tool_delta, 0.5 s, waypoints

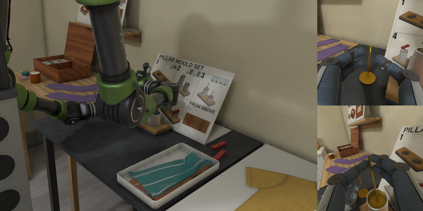R -69 378 1224, -24 0 97, 97 3 24, 1, tips 0 -10 146, 12 7 147, -12 9 147. L -168 506 1274, 39 0 92, 92 0 -39, 20, tips 0 19 145, 12 -18 147, -12 -18 147. Base. Camera 1394, 2 39 92, 100 -5 0

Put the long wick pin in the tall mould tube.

R442502500500501500499t500503499i500497499m500498499 L500501499500500500500t500501499i500500500m500499500
